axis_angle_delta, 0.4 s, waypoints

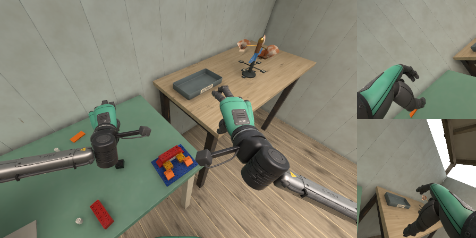R 446 -119 295, 70 5 -71, 71 6 70, 96, tips 15 -12 123, 24 105 124, 6 106 125, -10 40 66, -21 39 59. L 498 235 212, 56 23 -79, -73 -31 -61, 54, tips 15 -12 124, 23 -81 125, 6 -81 125, -10 -40 66, -21 -40 59. Base. Head 0 43. Camera 111 0 621, 68 0 -73, 0 -100 0

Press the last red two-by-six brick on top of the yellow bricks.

right position: -4.9 8.1 -4.6; rotation: -0.10 0.71 0.70 9.4; thumb: 0.0 0.0 0.0; index: 0.0 0.0 0.0; middle: 0.0 0.0 0.0; ring: 0.0 0.0 0.0; little: 0.0 0.0 0.0
left position: 1.4 7.3 4.2; rotation: 0.31 -0.86 -0.39 15.0; thumb: 0.0 0.0 0.0; index: 0.0 0.0 0.1; middle: 0.0 -0.1 0.0; ring: 0.0 0.0 -0.1; little: 0.0 0.1 0.1
base: 0.0 0.0 0.0
head: -0.1 -0.1
